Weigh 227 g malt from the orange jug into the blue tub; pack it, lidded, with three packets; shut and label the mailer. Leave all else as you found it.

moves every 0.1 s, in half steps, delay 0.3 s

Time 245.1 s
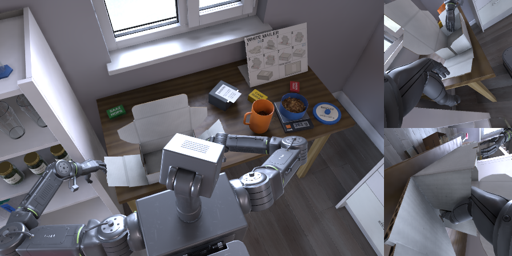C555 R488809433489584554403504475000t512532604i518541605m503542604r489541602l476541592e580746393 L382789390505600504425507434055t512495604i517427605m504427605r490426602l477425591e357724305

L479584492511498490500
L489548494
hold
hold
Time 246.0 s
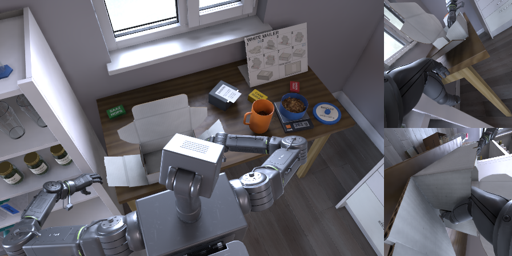C555 R488809433489584554403504475000t512532604i518541605m503542604r489541602l476541592e580746393 L374810388520596518428527436055t512495604i517427605m504427605r490426602l477425591e359733307

L566498518
L578498521
L583496523500502500500
L584492525499502503500e501498526
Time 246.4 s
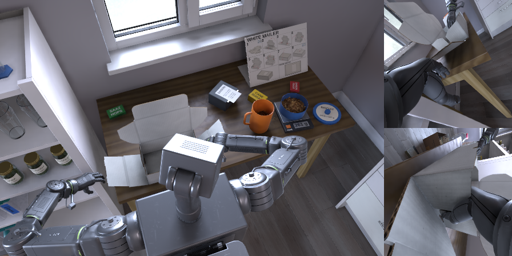C555 R488809433489584554403504475000t512532604i518541605m503542604r489541602l476541592e580746393 L378810389520596517428526436055t512495604i517427605m504427605r490426602l477425591e359733307

L570472523494508507500e497482532
L552446518489514514500
L537428514484516518500
L533420513485514520500
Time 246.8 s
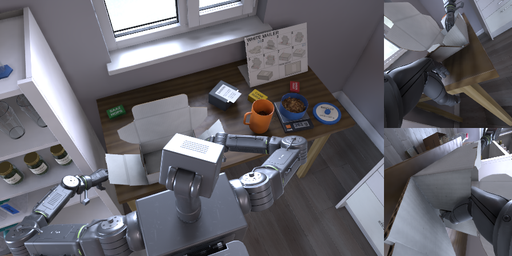C555 R488809433489584554403504475000t512532604i518541605m503542604r489541602l476541592e580746393 L392810393519597517427525436055t512495604i517427605m504427605r490426602l477425591e359734310

L535420514487514519500
L543424516488514517500
L550428518488514517500
Rt509530485i498480489r501496498l500498499 L558434520488512517500
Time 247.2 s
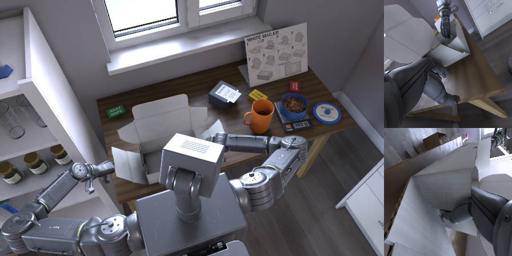C555 R488809433489584554403504475000t512532604i518541605m503542604r489541602l476541592e580745393 L398798395510599507420512441055t512495604i517427605m504427605r490426602l477425591e358728315

L563438521491512518500e510470559
L566444522491512518500e514466568
R502506499 L571450524490512516500
L575456525490514516500m500499501
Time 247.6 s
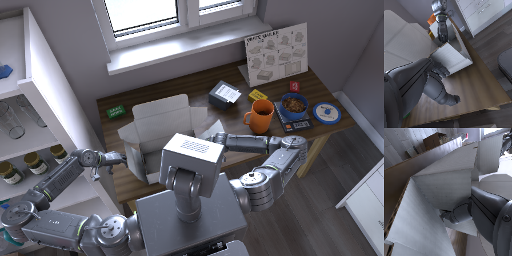C555 R488809433489584554403504475000t512532604i517541605m503542604r489541602l476540591e580745393 L407786399500600500415500447055t512495604i517427605m504427605r490426602l477425591e358723321

L579468527490518520500
L582484528489522525500
L577508528490522522500
L571532524494520516500
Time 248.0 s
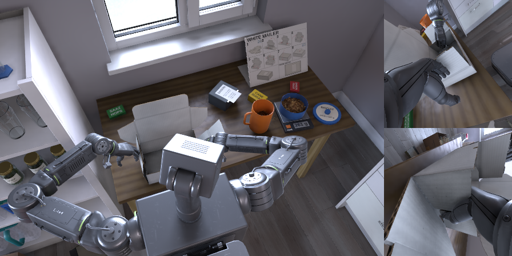C555 R488810433489584553403504475000t512531604i517541605m503542604r489541602l476540591e580746393 L418778403490599494412488454055t512495604i517427605m504427606r490426602l477425591e361718334

L552556518499514503500m500498499
L535572508505508491500m500496499e520540524
L514582502508504479500e503552497
L499586498512502473500i500498500m500499500
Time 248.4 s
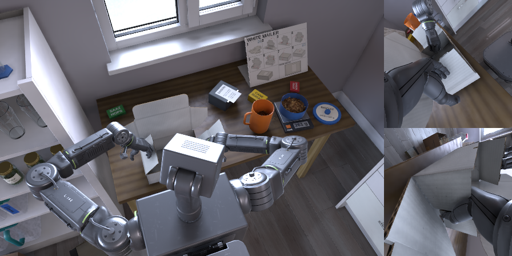C555 R488810433489584553403504474000t512531604i517541605m503542604r489541602l476540591e580746393 L430780408477597491409475467054t512495604i517427605m503429606r490426602l477425591e370716350

L486582493511500471500i501497500
L479574492511500471500i501496500m500499501
L479554492508500479500i500499500
hold
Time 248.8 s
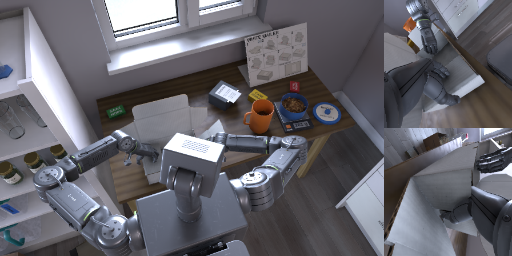C555 R488809433489584553403504475000t512531604i517541605m503542604r489541602l476540591e580745393 L434793409488599496406488468055t512495604i517428605m503427605r490426602l477425591e372724352

Lm500502500
Li500501500
L497502499i500502500
hold
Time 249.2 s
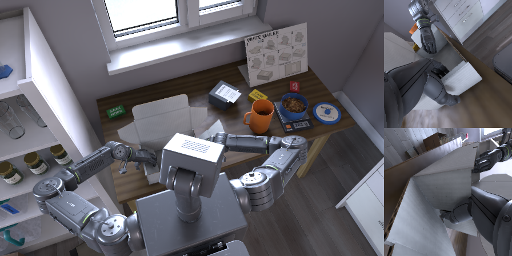C555 R488809433489584553403504475000t512531604i517541605m503542604r489541602l476540591e580745393 L431801408500600500405500468057t512495604i518425605m503425605r490426602l477425591e369732346

Rt509530484m501496497r500497499l500499500 L500502500500500500500t500495500i500501500m500500501r500504500l500505500
L508506503500502500500t500493500m500500501r500505500l500506500
L516510506m500500501r500505500l500505500
L516514506498502505500t500495500m500500499r500499500l500505500
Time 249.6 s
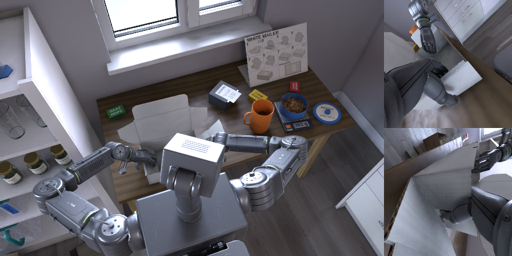C555 R488809433489584553403504475000t512531604i517541605m503542604r489541602l476540591e580745393 L431801408500600500405500468056t512495604i518426605m503426605r490426602l477425591e369732345

L511516504497502508500t500496500i500499500m500500499l500505500
Rm500496499r501496499 L505520502496502511500t500496500l500505500
L502520499496500511500t501500500i500502500r500501500l500498500
L499522498497500512500t501494499i500506500m500503500l500495500
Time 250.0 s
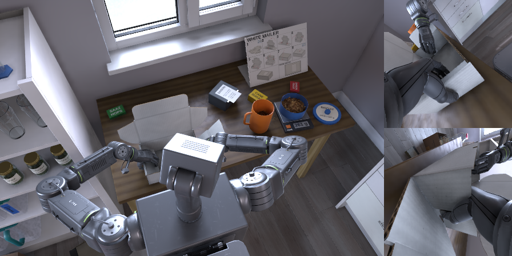C555 R488809433489584553403504475000t512532604i517541605m504542603r489541602l476541592e580745393 L434803409499600500405499470049t512487604i518426605m503426605r490429602l477433592e371733347

Rr502495498 L495522498497500512500t501492499i500507500
L494522496498500510500t500493499i500504500
L494522496t500495500r500501500
L493520494t500497500
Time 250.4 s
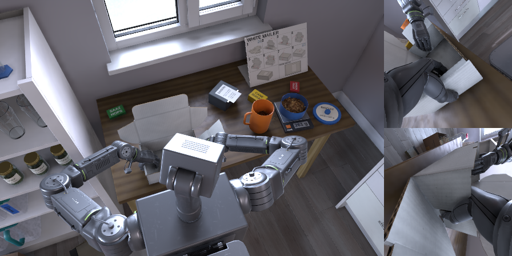C555 R488809433489584554403504475000t512532604i517541605m504542604r489541603l476541592e580745393 L434806409493600498405492470046t513486604i518428605m503427605r490429602l477431592e373733350

L491520495499500503500
L491518495r500501500
L494514496
Rl501498499 L496510495
